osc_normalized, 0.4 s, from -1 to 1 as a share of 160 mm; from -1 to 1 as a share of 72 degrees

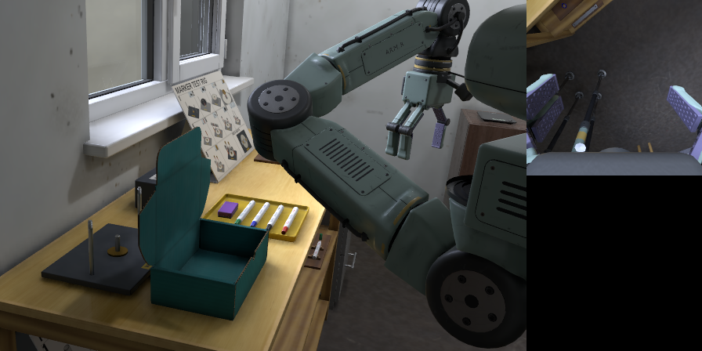R 526 -309 268, 0 0 -100, 0 -100 0, 120. Base. Camera 15 554 521, 69 -65 -32, -66 -75 7

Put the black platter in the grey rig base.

[0.000, 0.000, 0.000, 0.000, 0.000, 0.000, -1.00, 0.074, -0.181, 0.018]
